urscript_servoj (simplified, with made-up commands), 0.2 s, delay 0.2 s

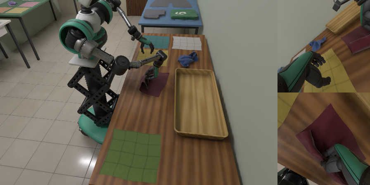R joints 61 9 -72 61 73 -99 49, 401 4 826, -86 0 -51, 51 0 -86, 0, tips 15 44 123, 20 56 126, 3 51 124, -12 48 122, -27 49 110. L joints 18 88 -48 138 18 -52 78, 377 269 877, 9 0 -100, -100 -2 -9, 50, tips 15 -14 124, 21 -79 125, 4 -79 125, -12 -80 122, -28 -82 109. Torso joints 295. Base. Camera 567 -1150 1680, -14 74 -66, 99 16 -3
right: servoj([1.0729, 0.1569, -1.2570, 1.0720, 1.2677, -1.7283, 0.8584])
right: rq_move(255)
right: set_thumb([0.015, 0.044, 0.123])
right: set_index([0.020, 0.056, 0.126])
right: set_middle([0.003, 0.051, 0.124])
right: set_ring([-0.012, 0.048, 0.122])
right: set_little([-0.027, 0.049, 0.110])
left: servoj([0.3206, 1.5355, -0.8396, 2.4107, 0.3125, -0.9096, 1.3583])
left: rq_move(122)
left: set_thumb([0.015, -0.014, 0.124])
left: set_index([0.021, -0.079, 0.125])
left: set_middle([0.004, -0.079, 0.125])
left: set_ring([-0.012, -0.080, 0.122])
left: set_little([-0.028, -0.082, 0.109])
set_torso([0.295])
set_base([0.000, 0.000, 0.0000])

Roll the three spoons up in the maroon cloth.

right: servoj([1.0570, 0.3174, -1.3024, 1.4558, 1.1221, -1.6226, 1.0594])
right: set_thumb([0.019, 0.072, 0.108])
right: set_index([0.020, 0.033, 0.116])
right: set_middle([0.005, 0.044, 0.121])
right: set_ring([-0.013, 0.047, 0.122])
right: set_little([-0.027, 0.050, 0.109])
left: servoj([0.3219, 1.5387, -0.8383, 2.4134, 0.3144, -0.9100, 1.3592])
left: rq_move(121)
